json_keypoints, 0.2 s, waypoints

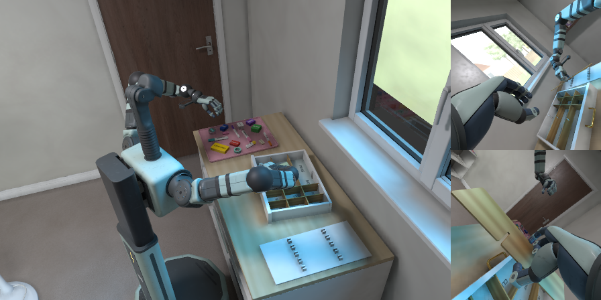R 455 -214 940, 4 40 -91, 19 90 40, 30, tips 13 10 91, 13 69 91, 5 37 54, -8 36 48. L 475 136 1115, 14 -59 -80, -26 76 -60, 20, tips 13 -23 105, 18 -56 106, 4 -56 105, -10 -56 102. Base. Camera -380 -1086 2025, 47 64 -60, 76 -64 -9
{"right": {"points": [451.0, -262.5, 1049.9, 450.7, -236.7, 930.0, 460.3, -191.7, 950.2], "thumb": [13.0, 10.2, 91.3], "index": [13.3, 68.6, 91.4], "middle": [5.3, 37.4, 54.0], "ring": [-8.4, 35.5, 47.8]}, "left": {"points": [458.6, 205.9, 1210.9, 470.2, 150.8, 1103.0, 480.5, 120.3, 1127.2], "thumb": [12.8, -22.8, 104.5], "index": [17.6, -55.8, 105.5], "middle": [3.5, -55.7, 105.3], "ring": [-10.4, -56.2, 102.2]}, "base": [0.0, 0.0, 0.000]}

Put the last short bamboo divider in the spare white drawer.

{"right": {"points": [458.0, -235.0, 1054.7, 459.7, -195.4, 940.0, 465.3, -164.7, 956.1], "thumb": [13.0, 12.8, 91.4], "index": [13.7, 64.7, 90.8], "middle": [5.3, 37.5, 53.9], "ring": [-8.3, 35.1, 48.2]}, "left": {"points": [456.4, 193.9, 1196.4, 464.8, 132.9, 1091.4, 471.7, 102.4, 1117.5], "thumb": [12.8, -22.9, 104.2], "index": [17.6, -55.6, 105.5], "middle": [3.5, -55.9, 105.4], "ring": [-10.4, -56.1, 102.2]}, "base": [0.0, -0.1, 0.000]}
